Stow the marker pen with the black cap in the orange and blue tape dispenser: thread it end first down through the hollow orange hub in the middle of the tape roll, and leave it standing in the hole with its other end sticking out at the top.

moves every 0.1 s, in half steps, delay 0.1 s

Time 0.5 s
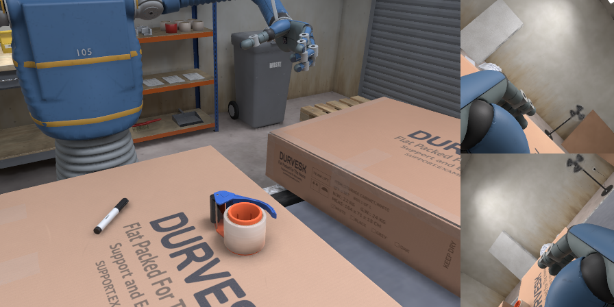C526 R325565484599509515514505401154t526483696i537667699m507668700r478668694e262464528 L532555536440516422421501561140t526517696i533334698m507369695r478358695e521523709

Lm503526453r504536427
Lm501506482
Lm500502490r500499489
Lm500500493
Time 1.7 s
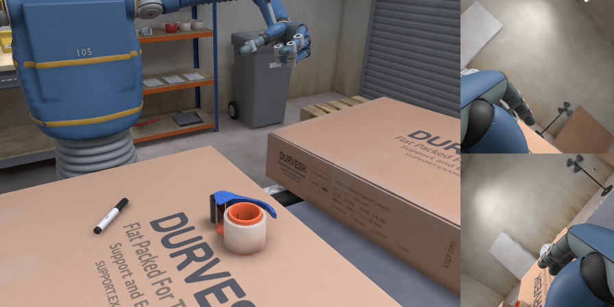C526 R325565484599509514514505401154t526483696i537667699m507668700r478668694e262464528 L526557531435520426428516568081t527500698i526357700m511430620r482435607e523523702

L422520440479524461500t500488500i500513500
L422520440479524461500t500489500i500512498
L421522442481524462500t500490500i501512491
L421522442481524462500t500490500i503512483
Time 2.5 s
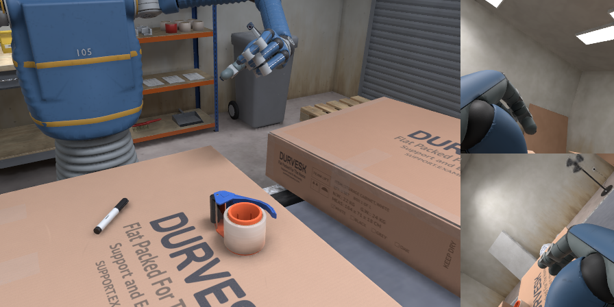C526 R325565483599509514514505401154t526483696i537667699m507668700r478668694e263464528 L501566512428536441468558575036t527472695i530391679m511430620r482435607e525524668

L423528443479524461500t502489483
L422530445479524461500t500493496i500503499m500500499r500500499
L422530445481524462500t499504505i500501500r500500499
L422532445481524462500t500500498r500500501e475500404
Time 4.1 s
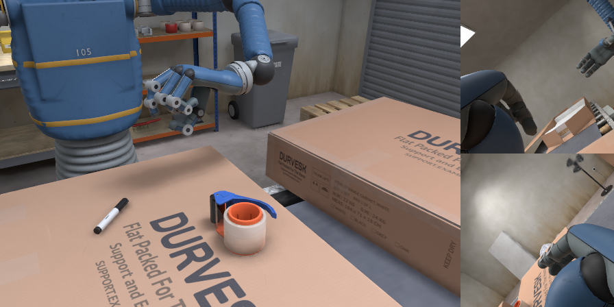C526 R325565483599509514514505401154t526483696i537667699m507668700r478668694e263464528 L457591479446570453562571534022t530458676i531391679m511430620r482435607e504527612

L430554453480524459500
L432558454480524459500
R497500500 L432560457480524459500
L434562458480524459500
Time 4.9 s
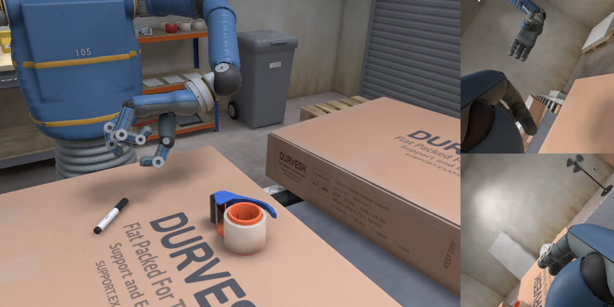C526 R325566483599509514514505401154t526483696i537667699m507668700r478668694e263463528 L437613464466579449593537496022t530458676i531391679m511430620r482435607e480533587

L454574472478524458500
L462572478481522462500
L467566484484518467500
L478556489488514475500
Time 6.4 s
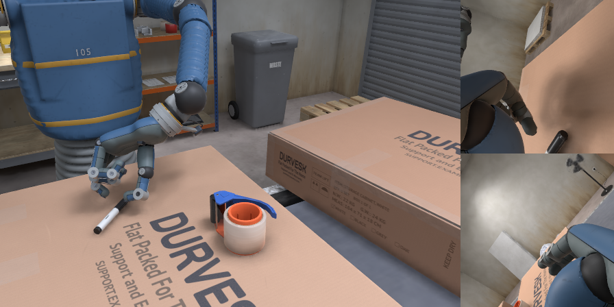C526 R325565483599509514514505401154t526483696i537667699m507668700r478668694e263463528 L429632457480579442597506475022t530458676i531391679m511430620r482435607e468537580

hold
L497498500
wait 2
L499510504t500498500i500502499
L501520508t500497500i500503499m500500499r500500499
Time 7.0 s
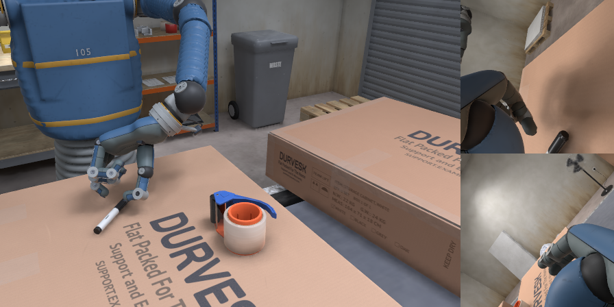C526 R325565483599509515514505401154t526483696i537667699m507668700r478668694e263463528 L428632457480579442597506475022t530458676i531391679m511430620r482435607e468537580

L503532510t500496500i500504500m500500501
L503538507t499496500i500504500m500500501
L501534506t500497500i501504500m500500501
L499526502i501505500
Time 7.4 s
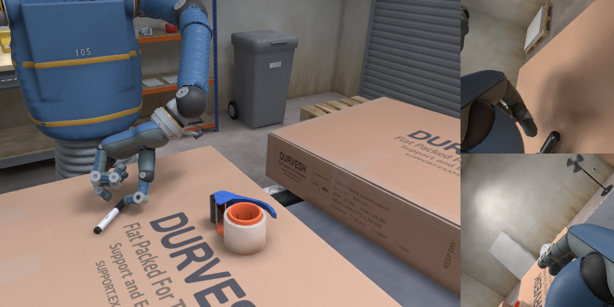C526 R325565483599509514514505401154t526483696i537667699m507668700r478668694e263463528 L429637458480579442597507475015t529454676i531396678m511430620r482435606e468541580

Lt500498500i500505500
Lt500498500i500504500
Lt500497500i500502500
Lt500497500i501505500
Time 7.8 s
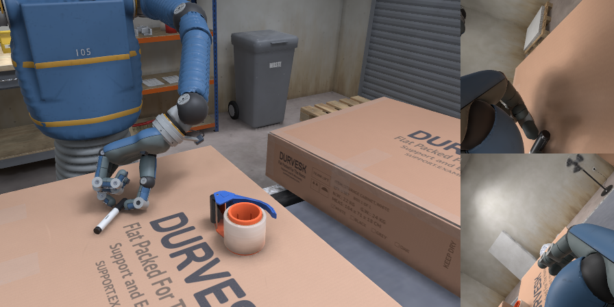C526 R325565483599509514514505401154t526483696i537667699m507668700r478668694e263463528 L429640458480579442597507475010t530451676i532401678m511430620r482435606e468542580

Lt500497500
Lt500497500i501505500
Lt500497500i500505500
Lt500496500i500505500
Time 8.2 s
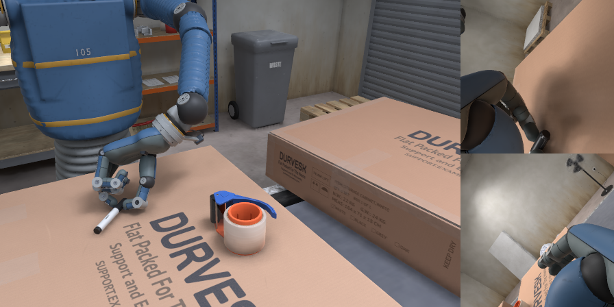C526 R325565483599509515514505401154t526483696i537667699m507668700r478668694e263463528 L429639458480579442597506475004t530448676i533405678m511430620r482435606e468542580

Lt500500499i500501500
Lt501496498i501504497m500500496r500500497
Lt501492496i502508495m500501495r500500495
Lt502489496i502510495m500501495r500500495
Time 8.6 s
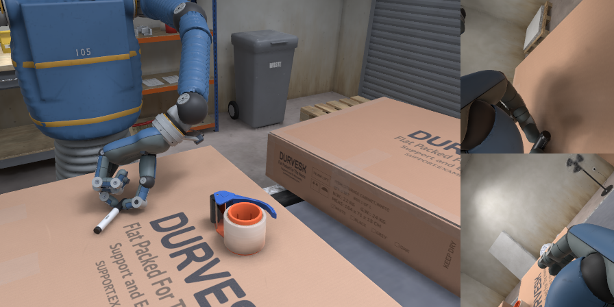C526 R325565483599509515514505401154t526483696i537667699m507668700r478668694e263463528 L429639458480579442597506475002t530446675i533408678m511430618r482435604e468542580

Lt501489496m500500495r500500495
Lt501487496i501512495m500500495r500500495
Lt501487495m500500495r500499495
Lt501486495i502513494m500500495r500499496
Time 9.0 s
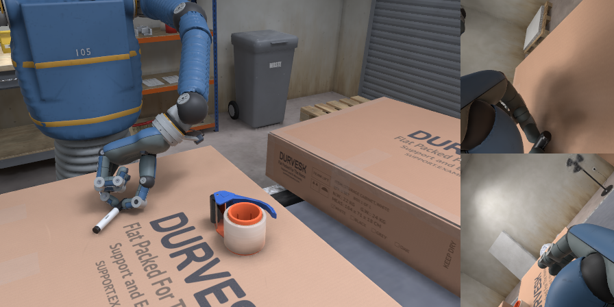C526 R325565483599509515514505401154t526483696i537667699m507668700r478668694e263463528 L429639458480579442597506475000t530446676i533409678m511430611r482435598e468542580

Lm500500495r500499496
Lm500500495r500499496
Lt502486494m500500495r500499497
L497494500m500499496r500498498
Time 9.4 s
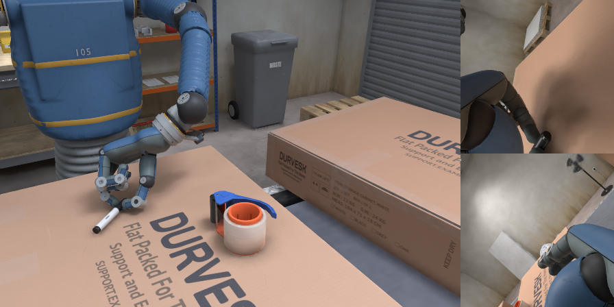C526 R325565483599509515514505401154t526483696i537667699m507668700r478668694e263463528 L429639459480579442597506475000t529446676i533409678m511430605r482434592e468542580

L500482500
L504466498501494506500t501488495i502512495m500498498r500498498
L508452496504486512500t501492497i502508497
L513444495506476519500t500494497i501506497
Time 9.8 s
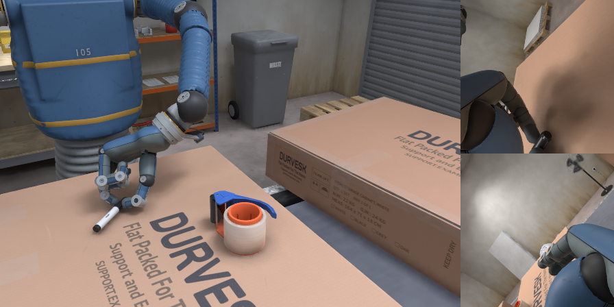C526 R325566483599509515514505401154t526483696i537667699m507668700r478668694e263463528 L430637458480579442597507476001t530446676i533409679m511429601r482431590e470540581

L519440491509468526500t501493497i501506497
L522440489509462529500t501491496i501508496
L525442488511460532500t501490496i502509496
Re503498502 L528444488511460532500t501489495i502510495e547482533
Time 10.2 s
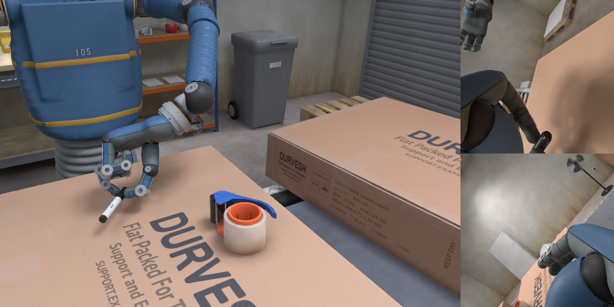C526 R325565483599509515514505401154t526483696i537667699m507668700r478668694e263463528 L433628457480579442598521495002t530446676i533409679m511428601r482431589e477535585

L532444486510462531500t501487494i502511494
L535448485510462531500t501486494i502513494
L536450484510462531500
L537452482510460531500
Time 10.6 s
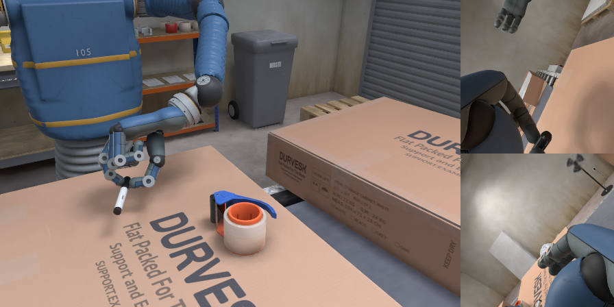C526 R325565483599509515514505401154t526483696i537667699m507668700r478668694e263464528 L438619454479579443591537517002t529446676i533409679m511428601r482431589e484532590

L538452481510460531500t502486494
L540454482510460531500
L543456481510460531500
L543456481510460531500
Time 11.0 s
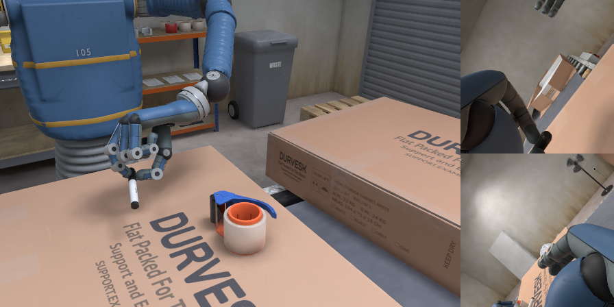C526 R325565483599509515514505401154t526483696i537667699m507668700r478668694e263464528 L444613451478579443579548537002t530446676i533409679m511428601r482431589e488531594

L545458481510460531500
L543462481508460530500
L545464481508460530500
L545466481508460530500
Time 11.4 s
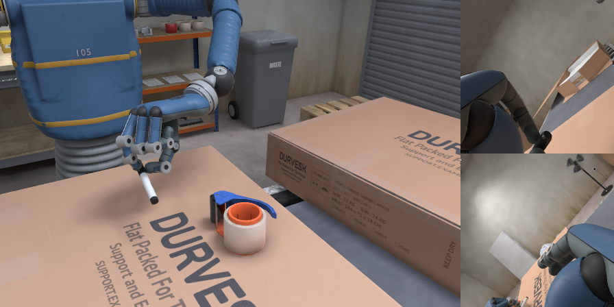C526 R325565483599509515514505401154t526483696i537667699m507668700r478668694e263464528 L451606448477579443560558556002t530446676i533409679m511428601r482431589e494531599

L547466479510460531500
L548468477511460530500
L549468479511460530500
L548470477509460529500
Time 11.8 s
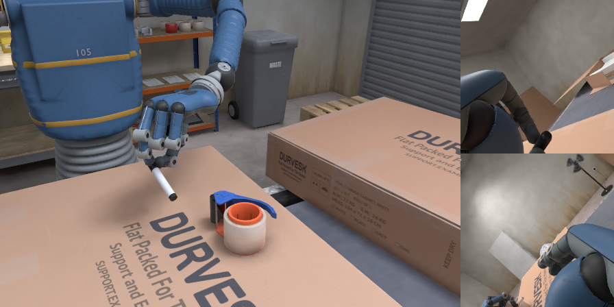C526 R325565483599509515514505401154t526483696i537667699m507668700r478668694e263464528 L459602445476579443535562570002t530446676i533409679m511428601r482431589e498532603

L549472479509460529500
L549474479508460530500
L551476477508460530500
L552476475508460530500
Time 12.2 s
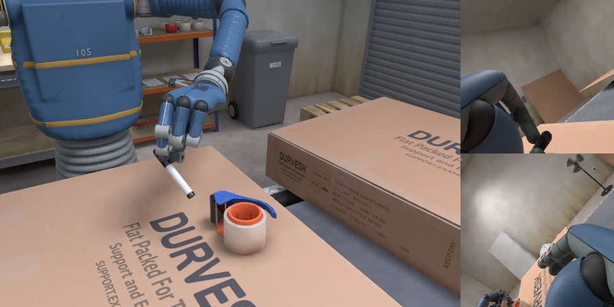C526 R325565483599509515514505401154t526483696i537667699m507668700r478668694e263464528 L467597441476578443508561579002t530446676i533409679m511428601r482431589e500534606

L553478476509460529500
L553478476509460529500e503564507
L553482476509460529500e496566502
L555484475508458530500
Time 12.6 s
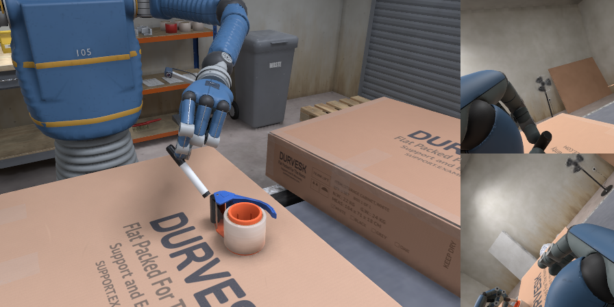C526 R325565483599509514514505401154t526483696i537667699m507668700r478668694e263464528 L477593437475578442477553581002t530446676i533409679m511428601r482431589e501543607

L555486475508458530500
L555488475509458529500
L555490475509458529500
L553490474509460529500
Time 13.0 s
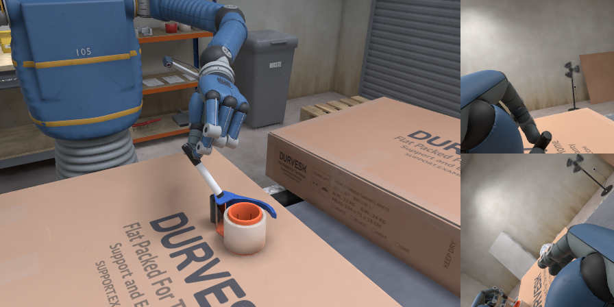C526 R325566483599509514514505401154t526483696i537667699m507668700r478668694e262464528 L484592433474577442454544577002t530446676i533409679m511428601r482431589e499548606

L553494474511460530500
L553496474511458530500
L553496474509458529500
L552498475510458527500
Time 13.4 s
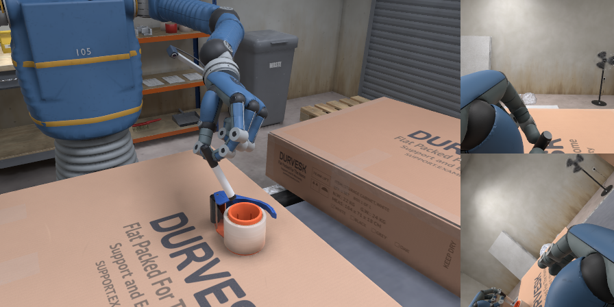C526 R325565483599509514514505401154t526483696i537667699m507668700r478668694e262463528 L493591429474576441432529568002t530446676i533409679m511428601r482431589e494548600

L550502474510458527500
L546502476512458528500
L541504477510458527500
L532502483509464521500
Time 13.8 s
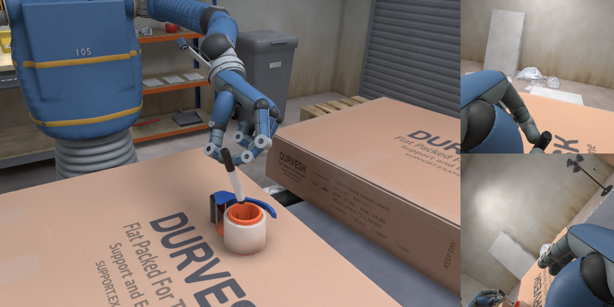C526 R325565483599509514514505401154t526483696i537667699m507668700r478668694e262463528 L502591425474575440415512552002t530446676i533409679m511428601r482431589e486546593

L521502488507470517500
L511500495
hold
L500498500
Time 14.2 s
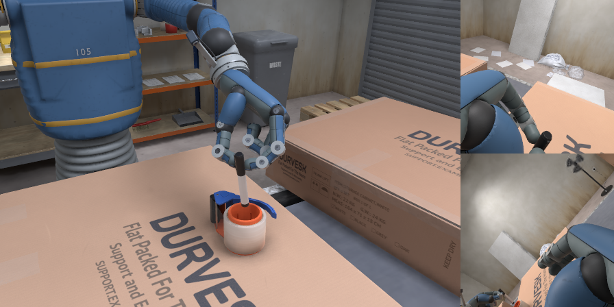C526 R325566483599509514514505401154t526483696i537667699m507668700r478668694e262463528 L507592423474575439407498537002t530446676i533409679m511428601r482431589e476543585

hold
L497498500500498497500t501490495i502509495
Lt500493497i501505497
hold
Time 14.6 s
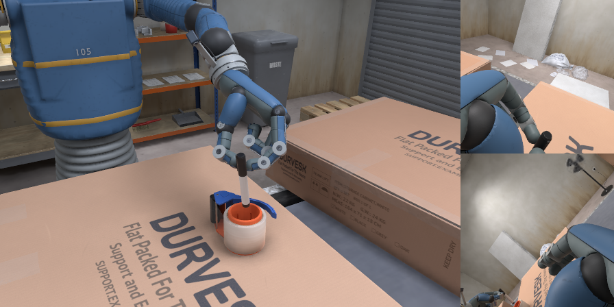C526 R325565483599509514514505401154t526483696i537667699m507668700r478668694e262463528 L507592422476575439407499536002t530446676i533409679m511428601r482431589e476543585

hold
L497508505499500504500
L495520507497500508500
L497540508496500509500e512534514
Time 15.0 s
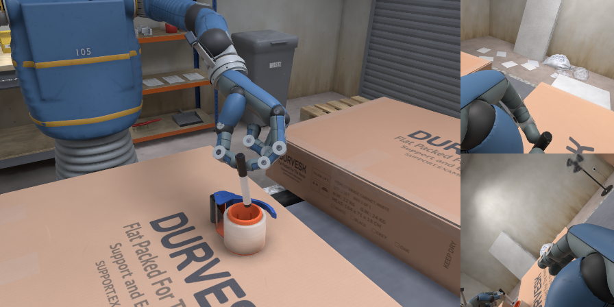C526 R325565483599509515514505401154t526483696i537667699m507668700r478668694e262463528 L507592422476575439406499535002t529446676i533409679m511428601r482431589e476543585

L499556509494498508500e514546512
L499572504495498507500
L499576502t501492497i501507497
L494576498t501493497i501506497
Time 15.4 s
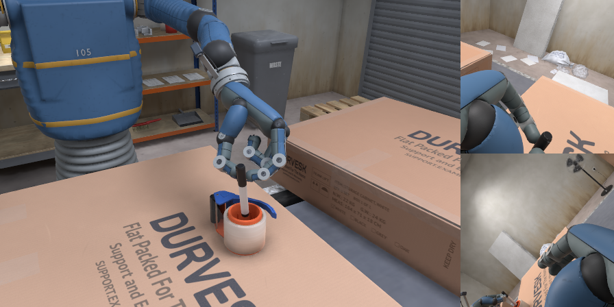C526 R325565483599509514514505401154t526483696i537667699m507668700r478668694e263463528 L507602423473573437406495535002t529446676i533409679m511428601r482431589e477550586

L494568498t501491496i501507496
L493554500t502490496i502509496
L497538500t502489495i502510495
L494520501t502487494i502511494
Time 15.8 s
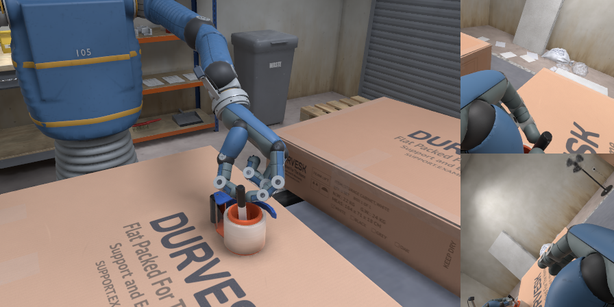C526 R325566483599509514514505401154t526483696i537667699m507668700r478668694e263463528 L507612423472572436406494535002t529446676i533409679m511428601r482431589e474555585

L496510502t501486494i502513494
Lt501490496i502509496
Lt501494497i501505497
hold
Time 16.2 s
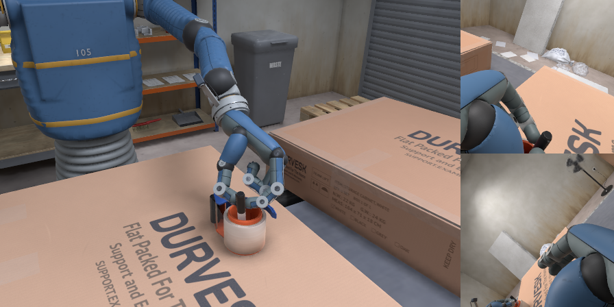C526 R325565483599509514514505401154t526483696i537667699m507668700r478668694e263463528 L507614423472572436406494535001t529446676i533409679m511428601r482431589e474555585

hold
Li501505498
hold
hold
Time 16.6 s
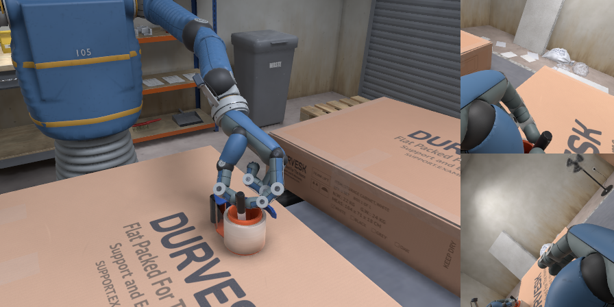C526 R325565483599509515514505401154t526483696i537667699m507668700r478668694e263464528 L507615423472572436406495534002t530446676i533409678m511428601r482431589e474555585

hold
Lt500497499i500503499
Lt500501500i500501500
Lt500502500i500498500
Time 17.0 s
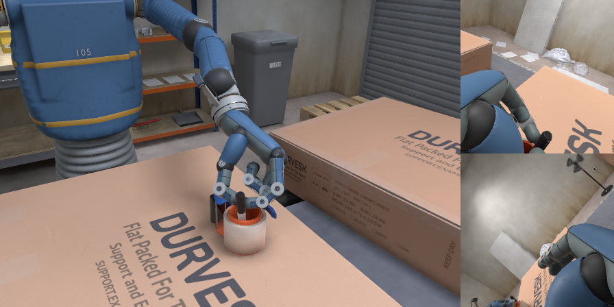C526 R325565483599509515514505401154t526483696i537667699m507668700r478668694e263464528 L507615423472572436406495534002t530446676i533409679m511428601r482431589e474555585

Lt500503500i500497500
Lt500504500i499494500m500500501r500500501
Lt500512501i498487500m500501508r500502507
Lt500513500i498483500m500503512r500502508
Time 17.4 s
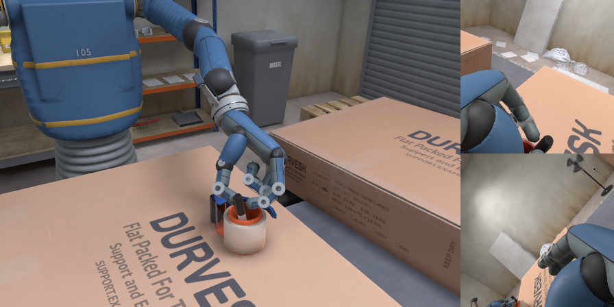C526 R325565483599509515514505401154t526483696i537667699m507668700r478668694e263464528 L507614423472572436406495534011t529452676i532402679m511429603r482432592e473555585

Lm500503512r500502508
Lt500504499m500500509r500501508
Lt500501501m500499507r500502508
L499490509t500499500r500502506
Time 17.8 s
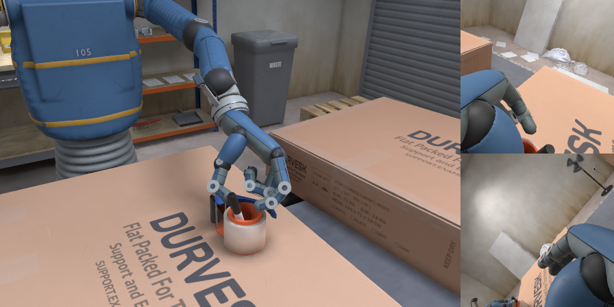C526 R325565483599509515514505401154t526483696i537667699m507668700r478668694e263464528 L507614423472572436406495534026t529462676i531389679m511430617r482434603e473555585

L502478518
L510460534t500500499
L517442549r500500501
L523426561t499505508i497492514
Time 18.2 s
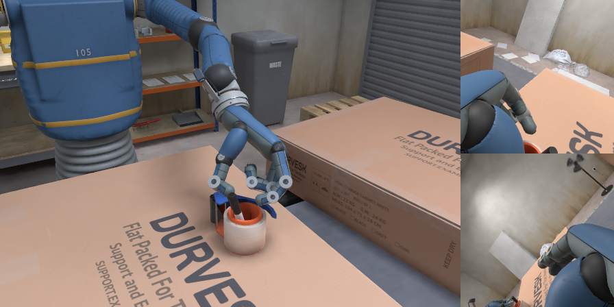C526 R325565483599509515514505401154t526483696i537667699m507668700r478668694e263464528 L508611425473572436406495534026t529461676i531389679m511430619r482436606e478555588

L526416567t498510518i496489519e588472572
L526412570t498510518i497491515e581474572
L526412570t499507512
L524420563t499503504
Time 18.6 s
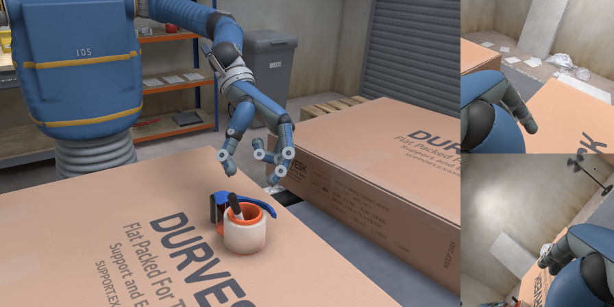C526 R325565483599509515514505401154t526483696i537667699m507668700r478668694e262464528 L513599435474572435406496533042t527472694i527377697m511430619r482436606e492551599

L519432553
L512452538
hold
hold
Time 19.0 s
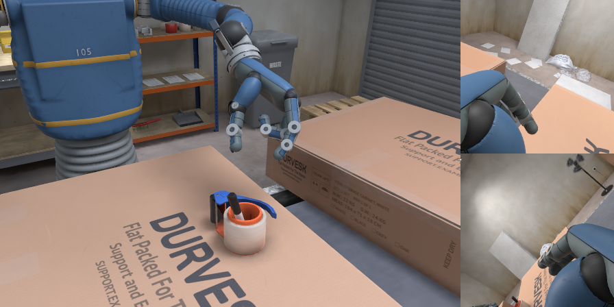C526 R325565483599509515514505401154t526483696i537667699m507668700r478668694e262464528 L516589443474572436406495534044t526473697i527377698m511430619r482436606e501546607

hold
hold
hold
hold
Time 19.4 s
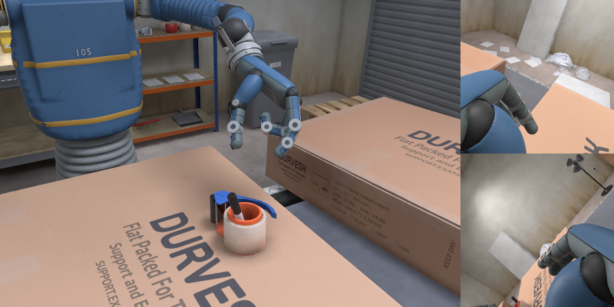C526 R325566483599509515514505401154t526483696i537667699m507668700r478668694e262464528 L516588444472572436406495534044t526473696i527377698m511430619r482436607e501546608

L496496502
hold
hold
hold
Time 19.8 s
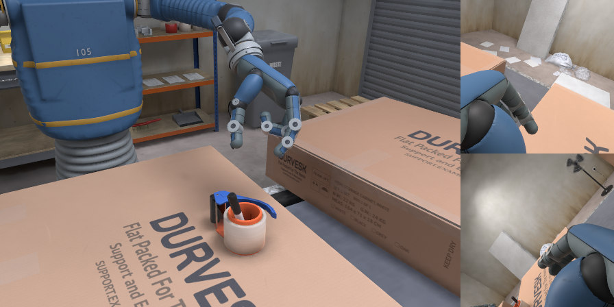C526 R325565483599509515514505401154t526483696i537667699m507668700r478668694e262464528 L516588444472572436406495534044t526473696i527377698m511430619r482436607e502545608

hold
hold
hold
hold
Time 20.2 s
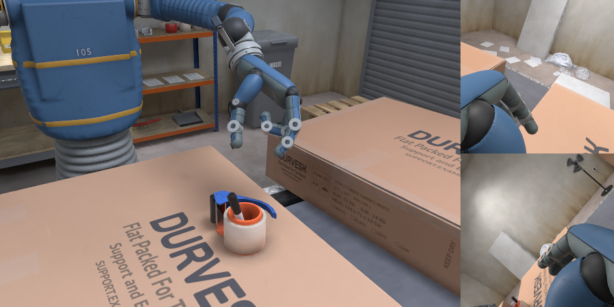C526 R325565483599509515514505401154t526483696i537667699m507668700r478668694e262464528 L516588444472572436406495534044t526473696i527377698m511430619r482436607e502545608

done
